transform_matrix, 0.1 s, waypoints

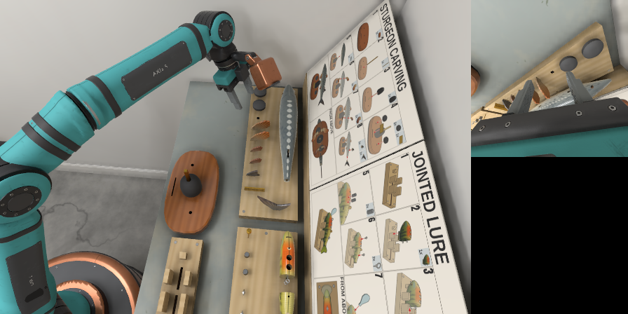R 891 -196 959, 4 -37 -93, 100 3 3, 60. Base. Camera 390 -524 1645, 40 30 -87, 56 -83 -3
matrix: -0.020 0.999 0.038 0.891 0.926 0.033 -0.375 -0.196 -0.376 0.028 -0.926 0.959; gripper: 0.060
base: 0.000 0.000 0.000

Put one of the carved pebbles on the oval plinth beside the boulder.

matrix: 0.021 1.000 -0.007 0.934 0.939 -0.022 -0.342 -0.213 -0.342 0.001 -0.940 0.940; gripper: 0.057
base: 0.001 0.001 -0.001
